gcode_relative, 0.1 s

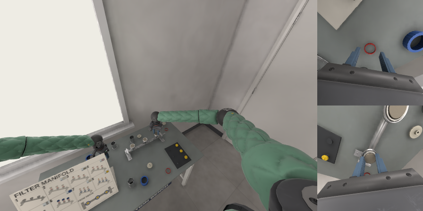R 791 -178 911, 0 0 -100, 57 82 0, 30. L 730 288 839, 0 0 -100, 60 80 0, 56. Base. Camera 151 -22 1710, 78 -22 -59, -27 -96 0

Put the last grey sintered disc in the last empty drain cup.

T1 G91 G1 X0.8 Y-0.5 Z1.1 A0.0 B0.0 C0.0 S43.4
